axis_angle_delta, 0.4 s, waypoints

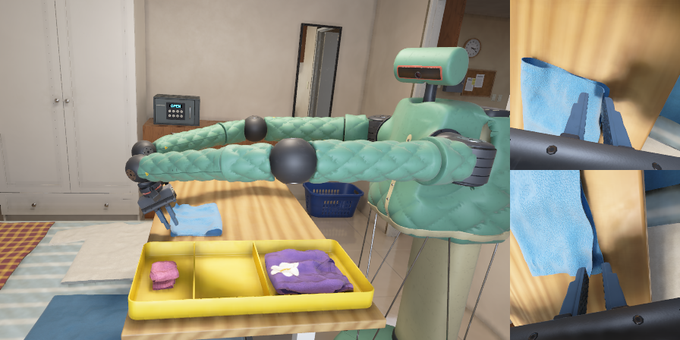R 950 -182 41, -45 1 -89, 89 1 -45, 19. L 932 32 42, -45 1 -89, 89 1 -45, 19. Base. Camera 862 1107 546, -17 -95 -28, -98 16 7

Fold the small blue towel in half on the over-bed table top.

right position: -0.2 0.0 3.7; rotation: 0.00 -1.00 0.00 26.8
left position: -0.2 0.0 3.7; rotation: -0.01 -1.00 0.00 26.5
base: 0.0 0.0 0.0
